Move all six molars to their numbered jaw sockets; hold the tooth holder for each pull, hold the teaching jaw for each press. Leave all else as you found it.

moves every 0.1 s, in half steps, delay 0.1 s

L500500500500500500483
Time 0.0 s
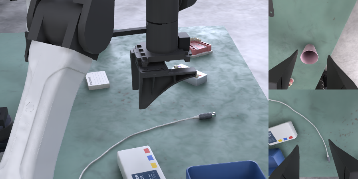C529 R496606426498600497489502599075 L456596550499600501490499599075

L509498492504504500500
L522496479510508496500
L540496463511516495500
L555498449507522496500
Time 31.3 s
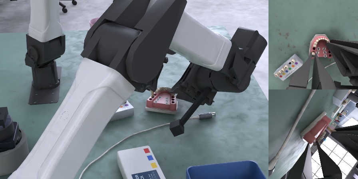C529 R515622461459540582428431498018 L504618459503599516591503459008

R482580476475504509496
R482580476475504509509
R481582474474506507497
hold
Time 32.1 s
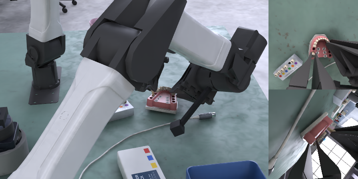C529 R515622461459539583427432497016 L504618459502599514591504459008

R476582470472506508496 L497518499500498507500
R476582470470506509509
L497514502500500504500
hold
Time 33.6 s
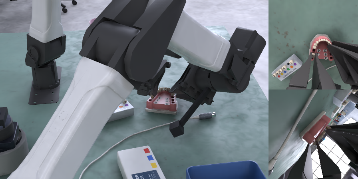C529 R515622461460539583427432496017 L504621458498599513592507461008

L489524497498500508500
L498504501501500502500
L501496502502502499500
L504490502502500499500
L506490501501500497500
hold
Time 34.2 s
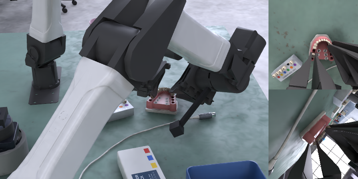C529 R515622461460539583427432496017 L504622459498599514592507461008

hold
L503496501502500499510
L502496499500500500507
L503488498499500498500
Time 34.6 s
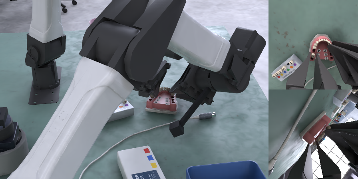C529 R515622461460539583427432496017 L504622458498599514592507461018

L505478497
L504476500
L504478500
hold
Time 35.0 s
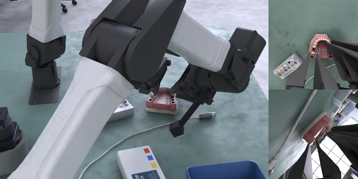C529 R515622461460539583427432496017 L504619459498599514592508461015

hold
hold
L504490500498500497485
hold
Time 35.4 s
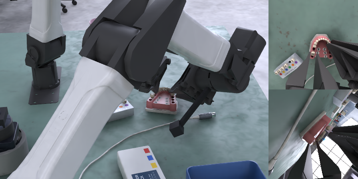C529 R515622461460539583427432496017 L504619459498599514592508461013

hold
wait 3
L501502502500502500500
L498514504501502502500
L495522503
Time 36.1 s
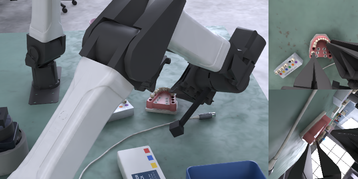C529 R515622461460539583427432496017 L504619459498599514592507460000

L492526503500500504500
L487530499499498510500
L482540495497500514500
L481542496497500514500
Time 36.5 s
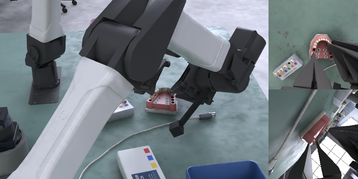C529 R515622461460539583427432496017 L504621458498599513592507460000

L480540494
L487524499498498508500
L497508502499498503500
L497504502501500502500
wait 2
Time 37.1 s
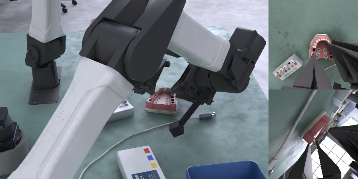C529 R515622461460539583427432496017 L503621459498599513591507460000

R484556479479504508510 L501494497498500501500
R491532486487502506508 L502482496499500498500
R496510493494502502500 L502472496498500497500
R501482502499500498500 L498466497498502497500
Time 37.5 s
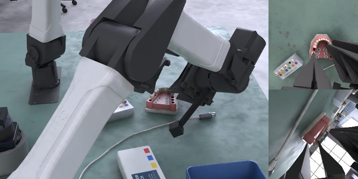C529 R515622460459539583427432496025 L503620458498599514591508460000

R512450504501502497500 L481466496499510498500
R519420507498504494500 L460472492502522499500
R499424498488512496500 L442482487501534497500
R470442483472524501500 L430494483502542496500
